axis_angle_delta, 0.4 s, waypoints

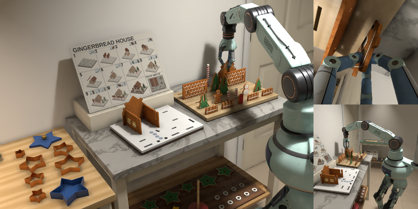R 319 -593 974, 0 0 -100, 73 -68 0, 4, tips 0 -13 146, 6 6 145, -6 6 145. Camera 101 1226 1628, 30 -85 -44, -95 -31 -5

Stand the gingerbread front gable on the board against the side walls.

position: 0.1 1.8 7.1; rotation: 0.47 -0.41 0.78 0.3; gripper: 0.0; thumb: 0.0 1.1 -0.5; index: -0.7 -0.8 -0.5; middle: 0.7 -0.8 -0.5
